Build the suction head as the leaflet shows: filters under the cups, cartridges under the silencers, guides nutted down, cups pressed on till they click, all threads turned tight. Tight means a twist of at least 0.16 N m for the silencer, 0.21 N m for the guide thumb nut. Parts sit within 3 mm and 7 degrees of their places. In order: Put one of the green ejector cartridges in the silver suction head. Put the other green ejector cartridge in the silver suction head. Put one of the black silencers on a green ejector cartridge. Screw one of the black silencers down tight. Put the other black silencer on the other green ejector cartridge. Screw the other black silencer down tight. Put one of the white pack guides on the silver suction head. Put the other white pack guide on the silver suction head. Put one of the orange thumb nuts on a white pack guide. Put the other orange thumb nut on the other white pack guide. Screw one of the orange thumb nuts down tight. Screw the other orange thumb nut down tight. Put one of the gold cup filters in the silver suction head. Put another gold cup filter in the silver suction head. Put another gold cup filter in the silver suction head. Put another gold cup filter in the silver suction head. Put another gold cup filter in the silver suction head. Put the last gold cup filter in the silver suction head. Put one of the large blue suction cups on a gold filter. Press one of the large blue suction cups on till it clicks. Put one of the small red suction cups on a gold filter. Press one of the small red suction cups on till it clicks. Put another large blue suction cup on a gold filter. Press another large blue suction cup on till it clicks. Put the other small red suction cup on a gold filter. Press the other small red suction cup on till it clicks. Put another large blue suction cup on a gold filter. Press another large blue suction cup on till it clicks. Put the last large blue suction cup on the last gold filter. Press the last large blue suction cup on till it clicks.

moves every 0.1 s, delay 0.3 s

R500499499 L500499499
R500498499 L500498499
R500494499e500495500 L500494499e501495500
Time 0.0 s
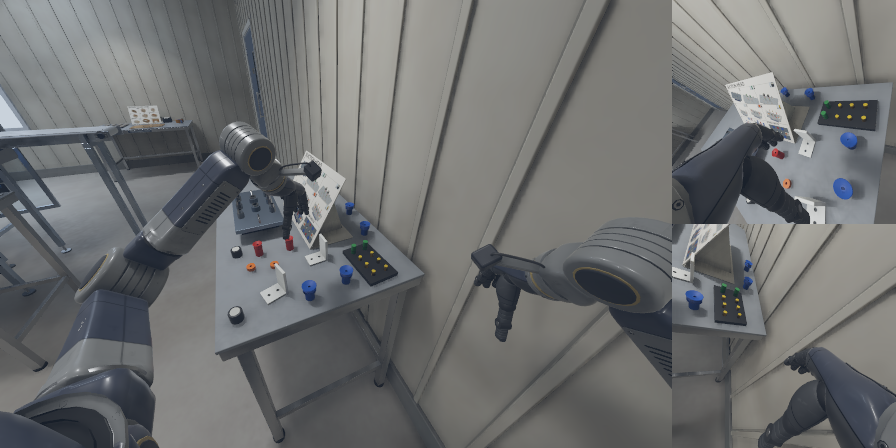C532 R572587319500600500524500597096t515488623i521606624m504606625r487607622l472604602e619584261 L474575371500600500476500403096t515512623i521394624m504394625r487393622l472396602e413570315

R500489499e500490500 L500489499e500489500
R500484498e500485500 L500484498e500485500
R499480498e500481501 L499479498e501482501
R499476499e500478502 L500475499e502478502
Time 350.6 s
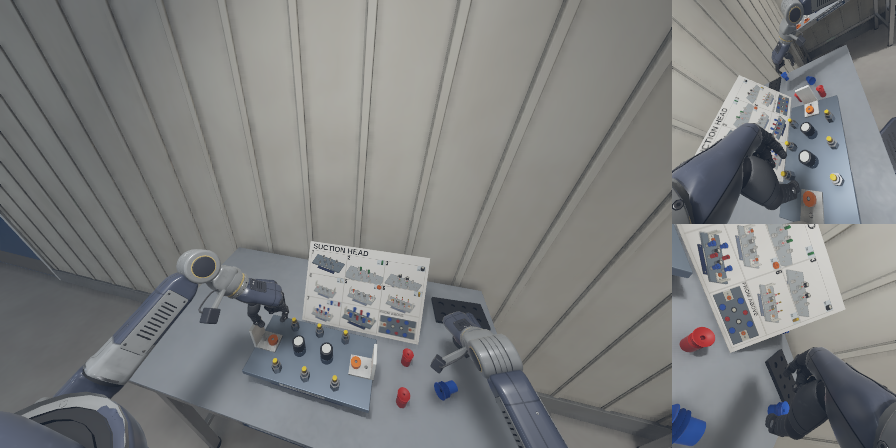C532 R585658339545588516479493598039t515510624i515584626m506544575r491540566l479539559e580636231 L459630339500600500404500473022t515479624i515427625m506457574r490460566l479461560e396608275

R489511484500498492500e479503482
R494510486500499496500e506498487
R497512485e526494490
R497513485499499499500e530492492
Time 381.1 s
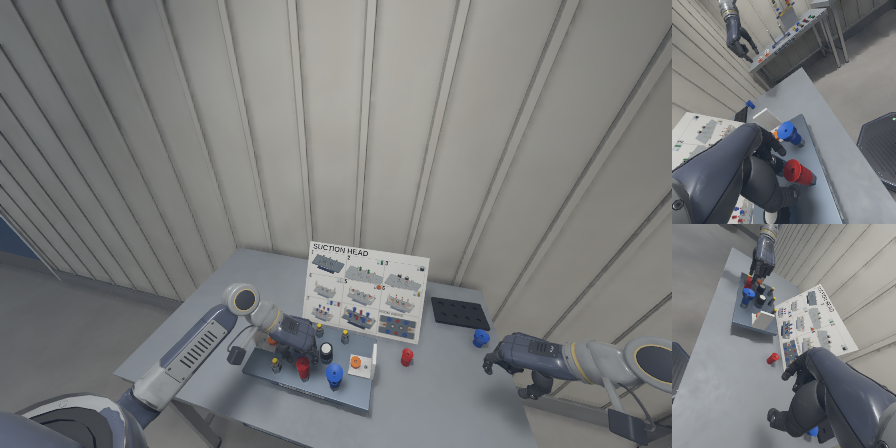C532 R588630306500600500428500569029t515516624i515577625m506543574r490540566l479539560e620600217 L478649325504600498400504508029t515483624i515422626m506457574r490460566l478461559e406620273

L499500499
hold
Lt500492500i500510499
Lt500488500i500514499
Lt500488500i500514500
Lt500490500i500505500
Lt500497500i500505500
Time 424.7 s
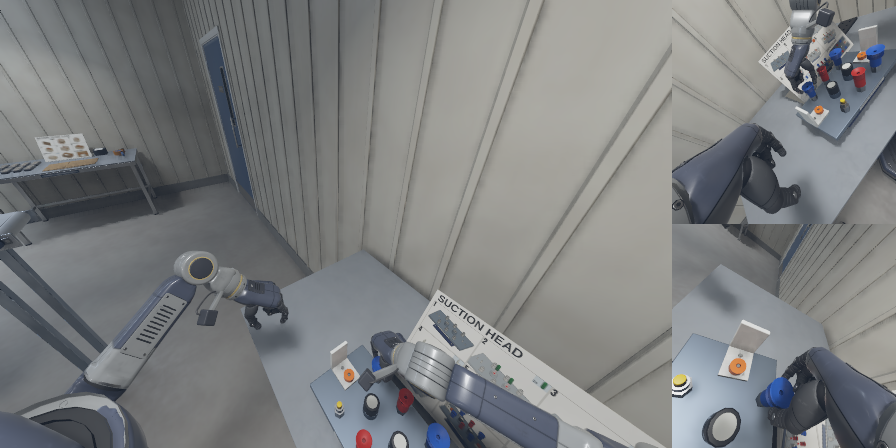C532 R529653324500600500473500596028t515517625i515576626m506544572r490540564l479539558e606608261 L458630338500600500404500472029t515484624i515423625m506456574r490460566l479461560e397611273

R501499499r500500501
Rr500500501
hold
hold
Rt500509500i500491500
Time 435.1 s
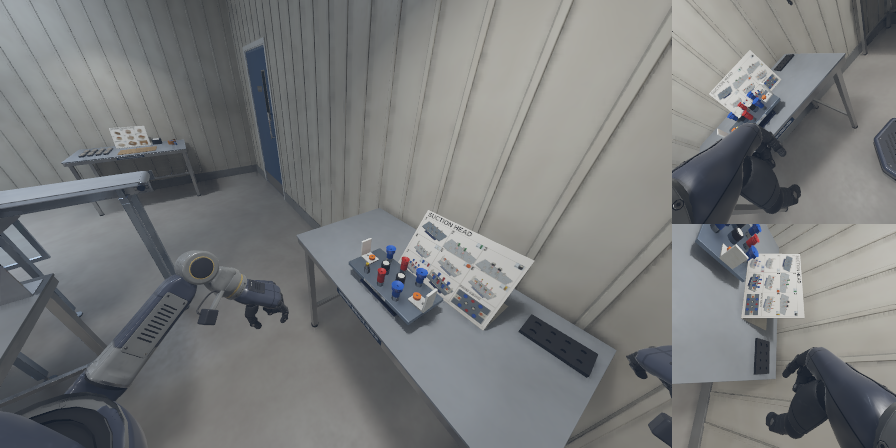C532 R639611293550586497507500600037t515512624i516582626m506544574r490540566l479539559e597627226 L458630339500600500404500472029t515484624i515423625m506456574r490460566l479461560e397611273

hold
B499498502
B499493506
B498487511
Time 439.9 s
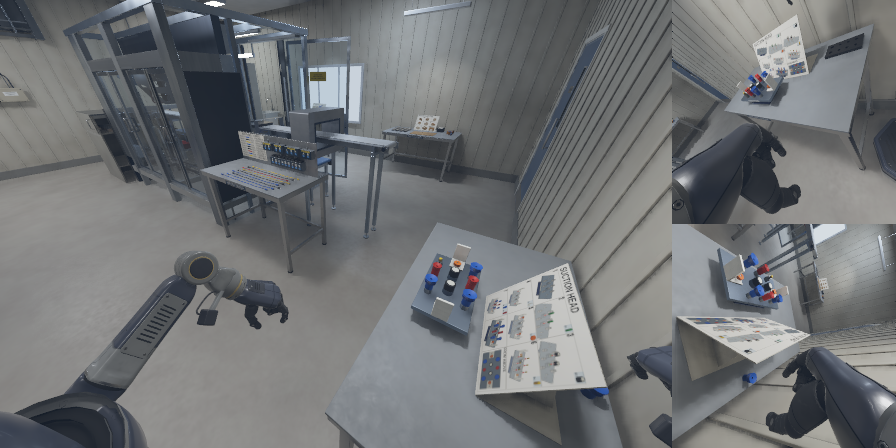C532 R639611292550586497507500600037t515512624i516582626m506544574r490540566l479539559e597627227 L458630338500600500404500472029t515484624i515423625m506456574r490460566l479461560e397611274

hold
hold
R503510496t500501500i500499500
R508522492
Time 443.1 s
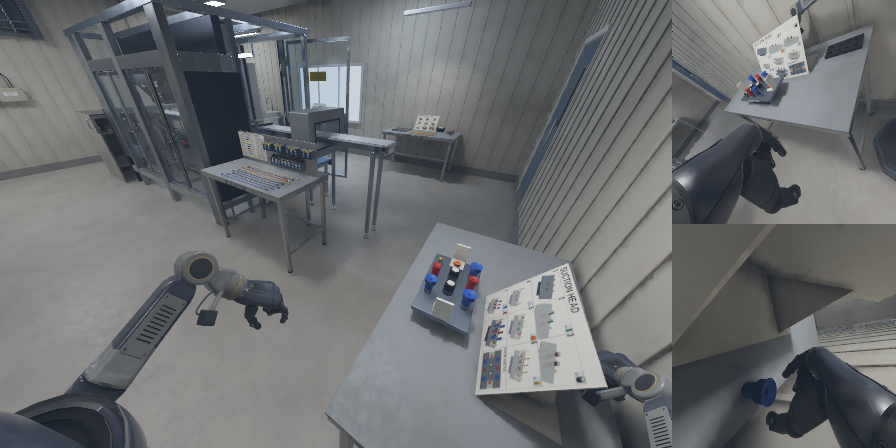C532 R682674323550586496508500600034t515513624i516581626m506544574r490540566l479539559e604620243 L458630338500600500404500472029t515484624i515423625m506456574r490460566l479461560e397611274

Rt500504500i500495500
R499499498t500504500i500495500
Rt500504500i500495500
Rt500501500i500498500m500500499
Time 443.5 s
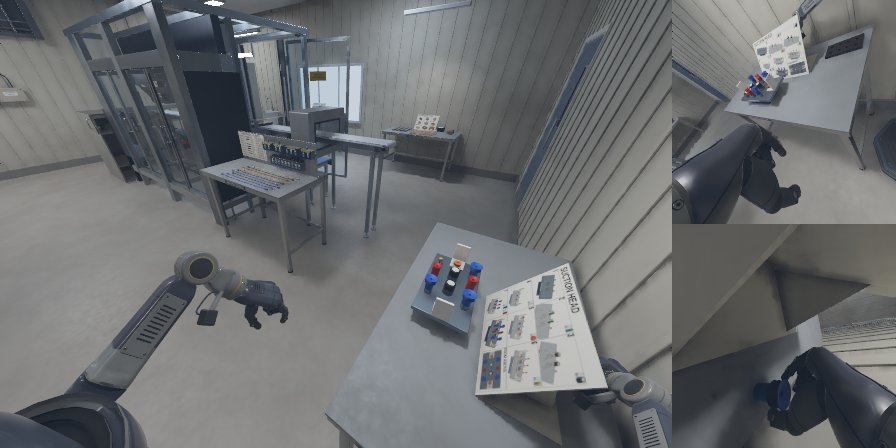C532 R682678323550586496508500600026t515518624i516574626m506544574r490540566l479539559e603619244 L458630338500600500404500472029t515484624i515423625m506456574r490460566l479461560e397611273

Rr500500499l500500499
R499498499i500499499m500500498
R496490495r500500498
R492483488t500503499i500497499l500500499
R484484476
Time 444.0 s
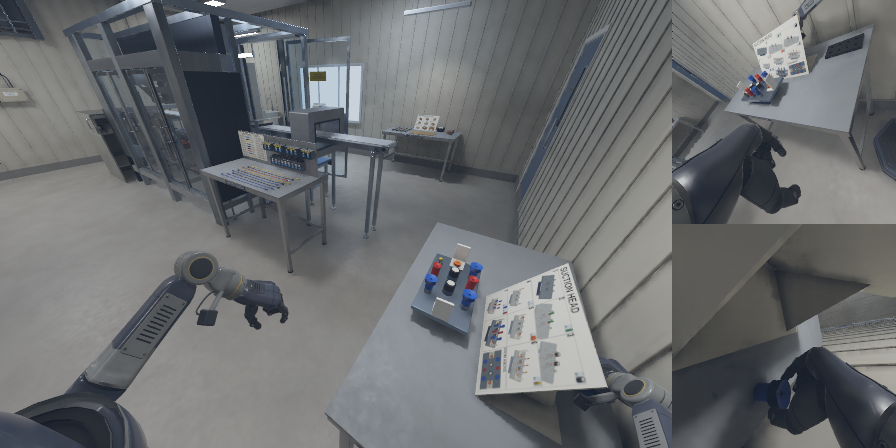C532 R682679323550586496508500600025t515519625i515573626m507544574r490540566l479539559e603620244 L458630338500600500404500472029t515484624i515423625m506456574r490460566l479461560e397611274

R476491465
R473496461t500502500i500498500
R472498461
R472500461
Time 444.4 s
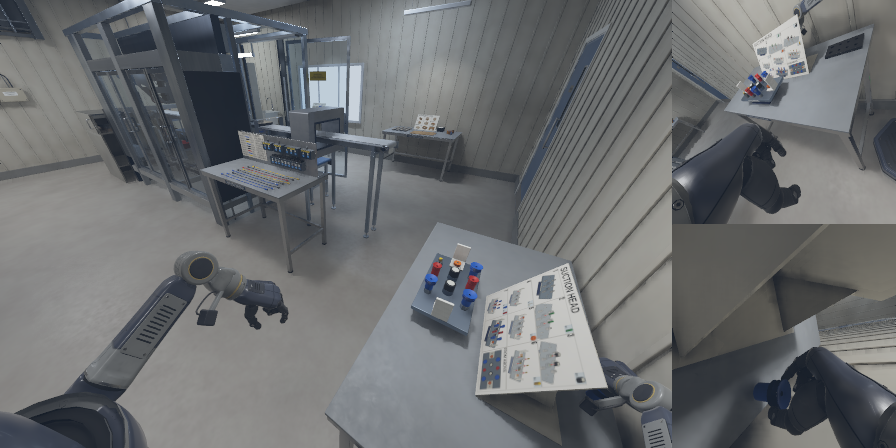C532 R676673315550586496508500600024t515519624i515572625m507544572r490540564l478539558e596627233 L458630338500600500404500472029t515484624i515423625m506456574r490460566l479461560e397611273

R473500461
R474495461
R475488463
R480476470
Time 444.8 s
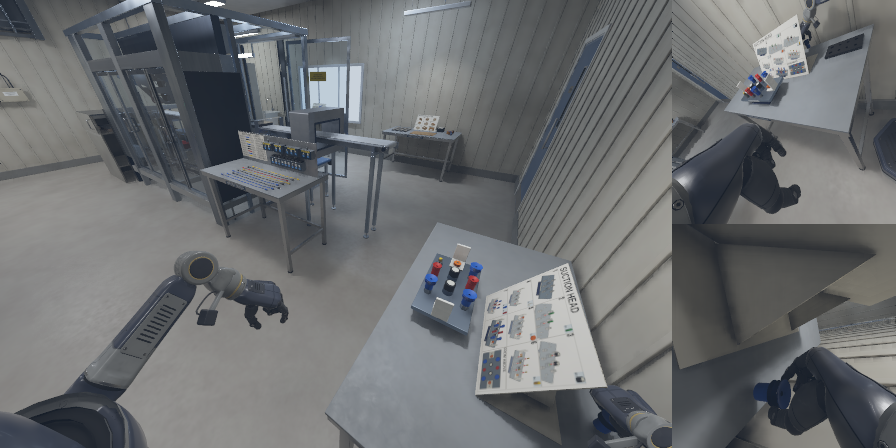C532 R664672298551586496508499600024t515519624i515572625m507544572r490540564l478539558e578636224 L458630338500600500404500472029t515484624i515423625m506456574r490460566l479461560e397611274

R485464478
R489457486
R490455494e512498495
R489455498
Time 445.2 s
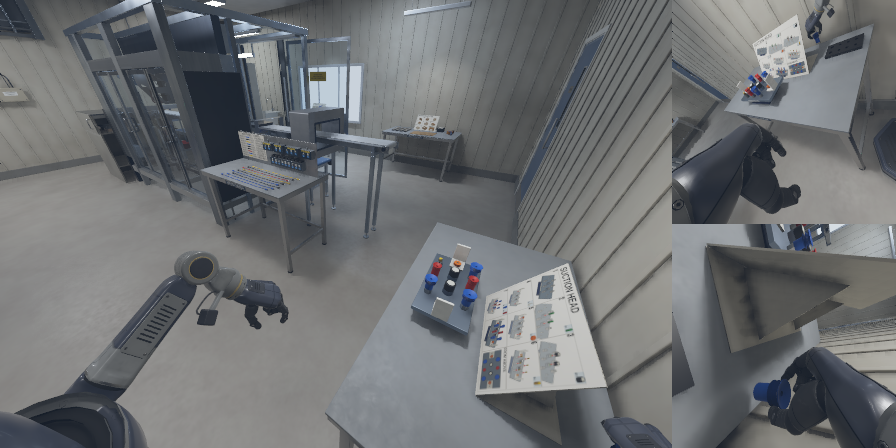C532 R655664284551586496508499600024t515519624i515572625m507544572r490540564l478539558e566639222 L458630338500600500404500472029t515484624i515423625m506456574r490460566l479461560e397611274

R485456500
R480457504
R477458506
R476459506
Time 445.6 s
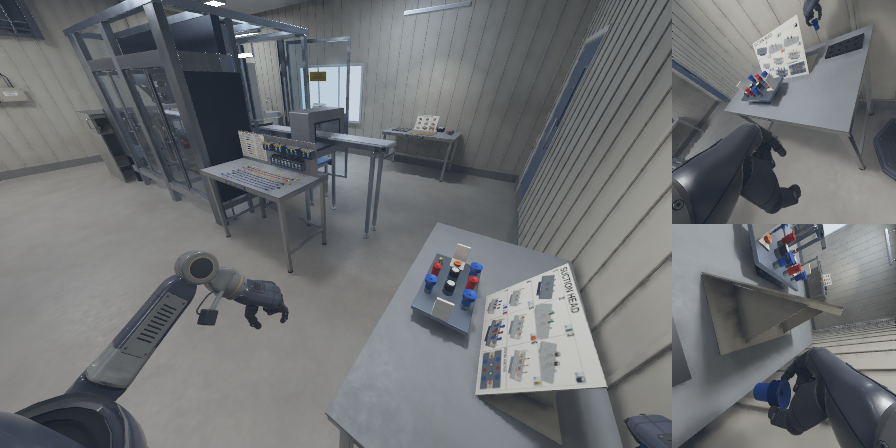C532 R650647282551586496508500600024t515519624i515572625m507544572r490540564l478539558e569639221 L458630338500600500404500472029t515484624i515423625m506456574r490460566l479461560e397611274

R477461506
R480468505t499502500
R485476503
R492487501
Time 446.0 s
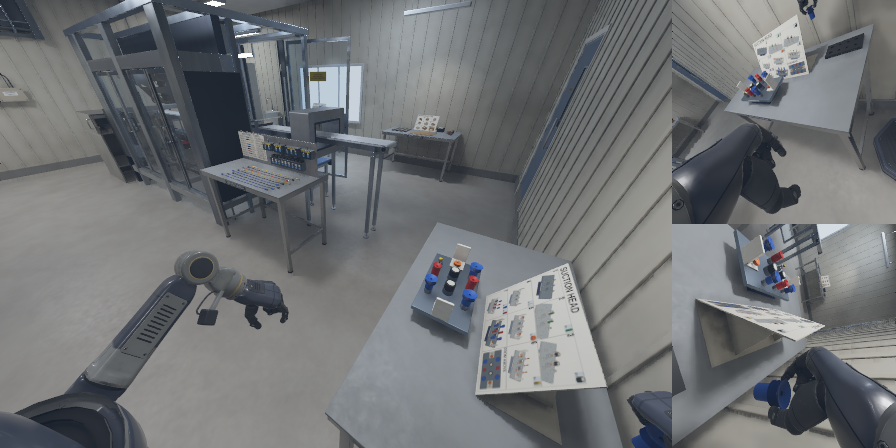C532 R639626284551586496508500600024t515519624i515572625m507544572r490540564l478539558e580636222 L458630338500600500404500472029t515484624i515423625m506456574r490460566l479461560e397611274

Rt500502500
R500499499
hold
hold
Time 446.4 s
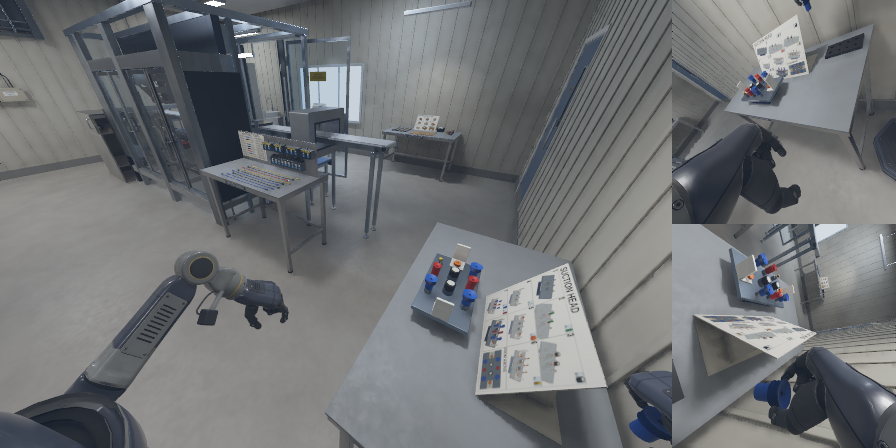C532 R634618286551586496508500600024t514520625i515572625m507544572r490540564l478539558e586634224 L458630338500600500404500472029t515484624i515423625m506456574r490460566l479461560e397611274

B501504498
B503512494
B506521490
B508529486
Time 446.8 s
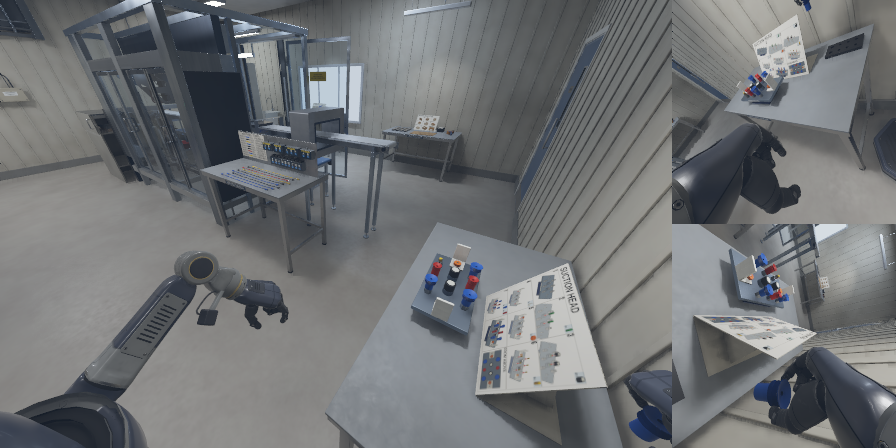C532 R634618286550586496508500600024t514520625i515572625m507544572r490540564l478539558e585633224 L458630338500600500404500472029t515484624i515423625m506456574r490460566l479461560e397611274

B510536482
B511543479
B513549476
B515554473
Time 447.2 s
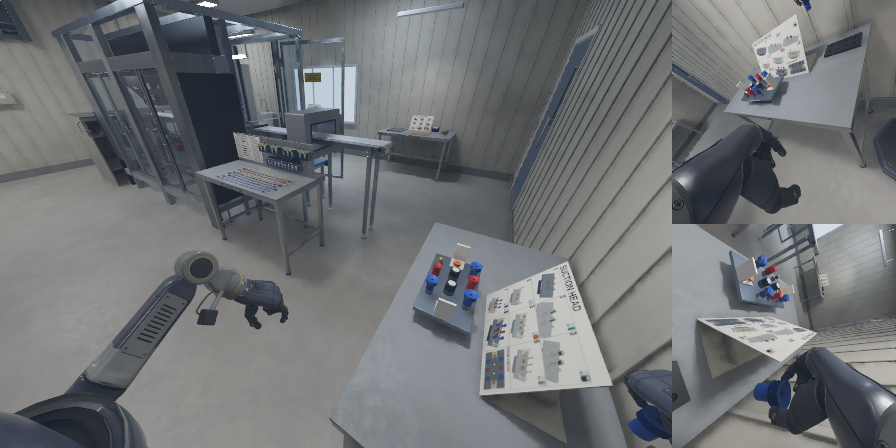C532 R633618286550586496508500600023t514520625i515572625m507544572r490540564l478539558e583633225 L457630339500600500404500472029t515484624i515423625m506456574r490460566l479461560e395611276

B517558471
B517561470
B518563469
B518564468
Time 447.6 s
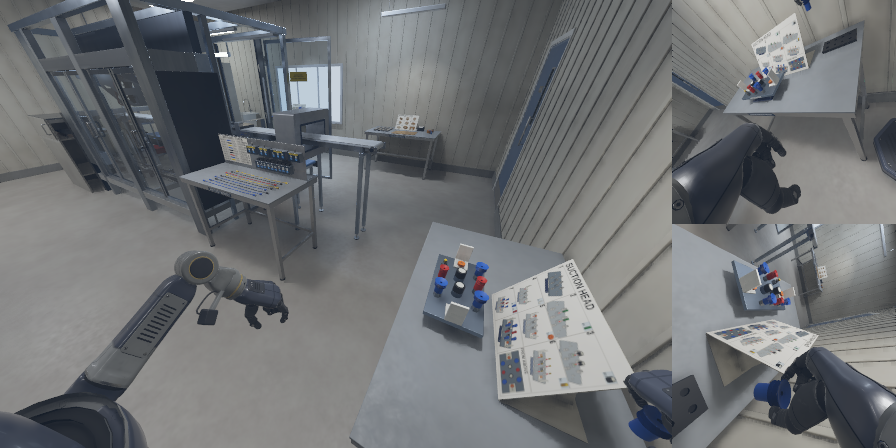C532 R634618286550586496508500600023t514520625i515572625m507544572r490540564l478539558e582633225 L458630339500600500404500472029t515484624i515423625m506456574r490460566l479461560e394611278

B518564469
B518562470
B517560470
B516556472
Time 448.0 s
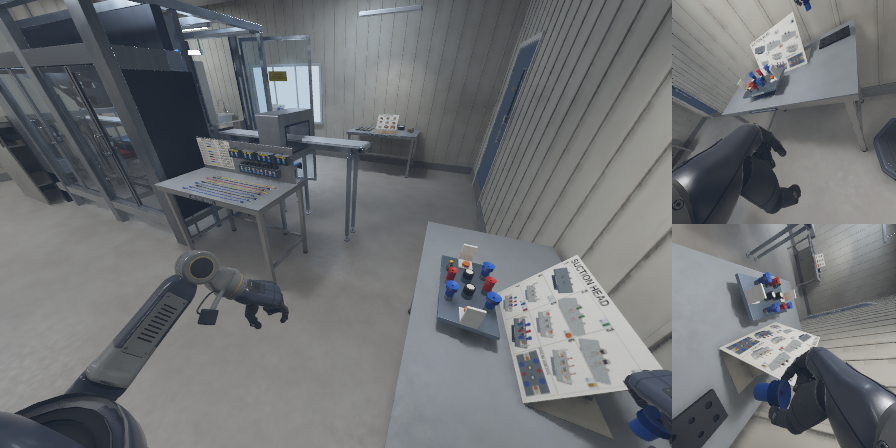C532 R634618286550586496508500600023t514520625i515572625m507544572r490540564l478539558e586633224 L458630339500600500404500472029t515484624i515423625m506456574r490460566l479461560e397611274

B514552474
B513546477
B511540480
B509532484
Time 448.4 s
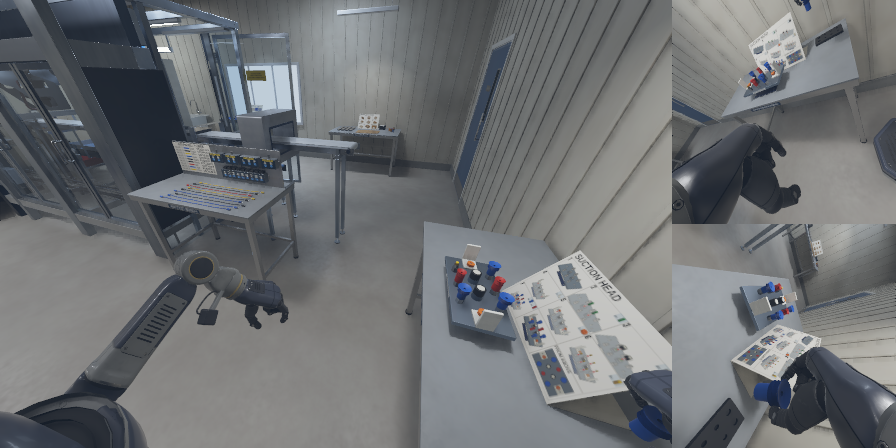C532 R634617286551586496508500600023t514520625i515572625m507544572r490540564l478539558e584633224 L458630338500600500404500472029t515484624i515423625m506456574r490460566l479461560e396611276

B506525488
B504517492
B502509496
B503503497
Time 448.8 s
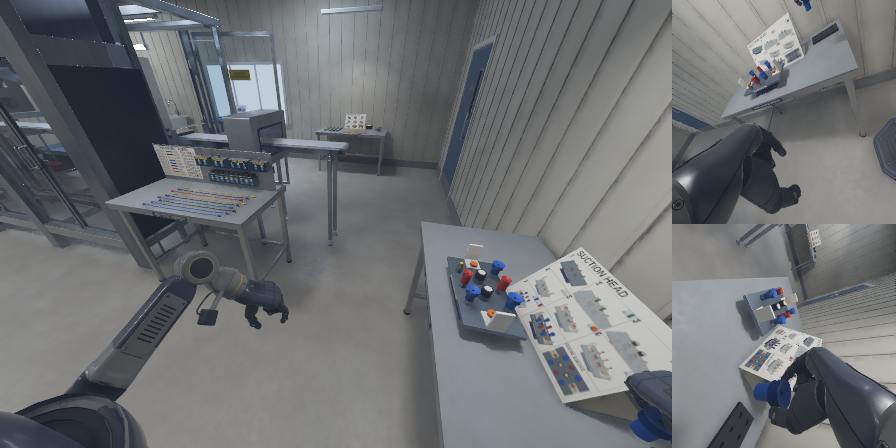C532 R635617285551586496508500600023t514520625i515572625m507544572r490540564l478539558e586633223 L458630338501600500404500472029t515484624i515423625m506456574r490460566l479461560e398611274

B508503493
B515507487
B523512480
B530516474
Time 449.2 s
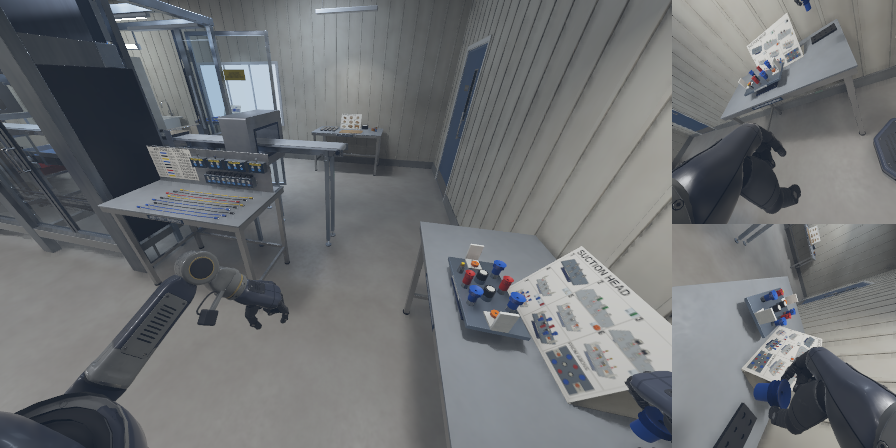C532 R634617286551586496508500600023t514520625i515572625m507544572r490540564l478539558e586633225 L458630338500600500404500472029t515484624i515423625m506456574r490460566l479461560e398611276

B537519469
B543521464
B548523459
B552525455
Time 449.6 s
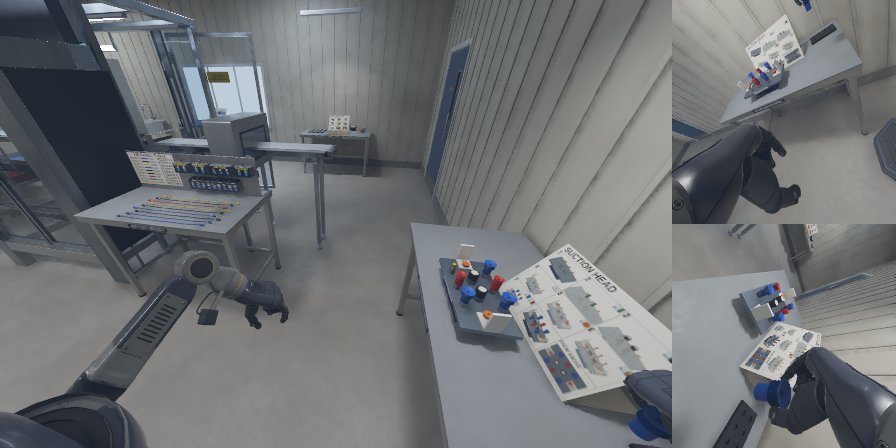C532 R634618286550586496508500600023t514520625i515572625m507544572r490540564l478539558e585633225 L458630339500600500404500472029t515484624i515423625m506456574r490460566l479461560e397611275

B555526452
B557527450
B559528449
Rt502502500 B560529449
